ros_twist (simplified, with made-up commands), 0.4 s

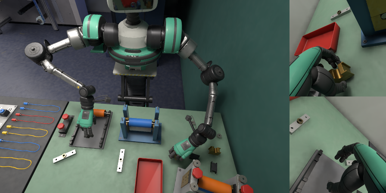R 422 -198 100, -1 -5 -100, 100 -3 0, 59, tips 15 10 124, 24 83 126, 7 84 125, -10 40 66, -21 39 59. L 499 268 38, -1 -1 -100, -48 88 0, 40, tips 15 -20 124, 24 -74 125, 6 -75 125, -10 -41 66, -22 -39 59. Base. Camera 775 98 849, -62 -3 -78, -6 100 1

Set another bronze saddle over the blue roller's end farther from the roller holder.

right_twist: {linear: {x: 0.000, y: 0.000, z: 0.000}, angular: {x: 0.00, y: 0.00, z: 0.00}}
right_gripper: {position: 0.059}
right_thumb: {thumb_x: 0.000, thumb_y: 0.000, thumb_z: 0.000}
right_index: {index_x: 0.000, index_y: 0.000, index_z: 0.000}
right_middle: {middle_x: 0.000, middle_y: 0.000, middle_z: 0.000}
right_ring: {ring_x: 0.000, ring_y: 0.000, ring_z: 0.000}
right_little: {little_x: 0.000, little_y: 0.000, little_z: 0.000}
left_twist: {linear: {x: 0.001, y: 0.000, z: -0.011}, angular: {x: 0.00, y: 0.00, z: 0.00}}
left_gripper: {position: 0.032}
left_thumb: {thumb_x: -0.001, thumb_y: -0.007, thumb_z: 0.001}
left_index: {index_x: 0.000, index_y: 0.010, index_z: -0.001}
left_middle: {middle_x: 0.000, middle_y: 0.012, middle_z: 0.001}
left_ring: {ring_x: 0.000, ring_y: 0.000, ring_z: -0.001}
left_little: {little_x: 0.000, little_y: 0.000, little_z: 0.000}
cmd_vel: {linear: {x: 0.000, y: 0.000}, angular: {z: 0.000}}
